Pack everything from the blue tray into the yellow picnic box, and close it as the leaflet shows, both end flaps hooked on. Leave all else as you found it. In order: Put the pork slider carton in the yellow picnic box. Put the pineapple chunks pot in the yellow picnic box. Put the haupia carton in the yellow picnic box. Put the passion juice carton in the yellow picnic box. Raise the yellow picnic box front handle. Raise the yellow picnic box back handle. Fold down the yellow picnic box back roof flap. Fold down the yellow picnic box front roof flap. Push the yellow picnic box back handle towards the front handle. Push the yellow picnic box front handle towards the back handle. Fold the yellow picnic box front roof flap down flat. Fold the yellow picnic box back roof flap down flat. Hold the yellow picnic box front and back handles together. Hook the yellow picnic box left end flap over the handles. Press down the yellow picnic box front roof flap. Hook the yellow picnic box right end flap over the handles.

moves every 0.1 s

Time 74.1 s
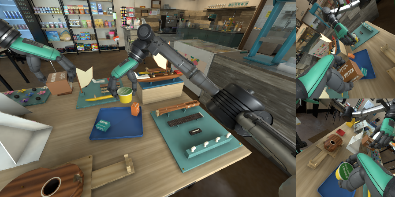C537 R483560340503600492407500462046t515515624i521577625m504577625r488570622l473572609e561544307 L428545338495600508411500454053t515487624i521419625m505419625r488420622l473421609e394547261

hold
B499502500
B498505500
B497508501
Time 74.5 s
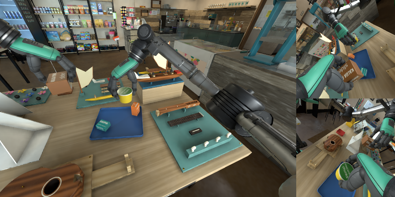C537 R483560340503600492407500462047t514516624i521577625m504577626r488570622l473572609e560544307 L428545338495600508411499454053t515487624i521419625m505419625r488420622l473421609e394547261

B497510501
Rt502518497 B496513502
R500499500 B494516502
B493518502
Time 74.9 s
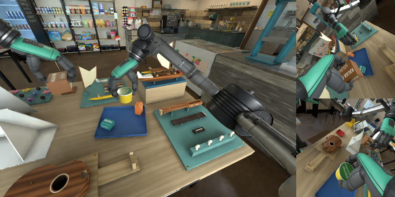C537 R483560340503600492407500463047t514516624i521577625m504577626r488570622l473572609e560544307 L428545338495600508411499454053t515487624i521419625m505419625r488420622l473421609e394547261

B493520502
B492523502
B491526502
B490528503
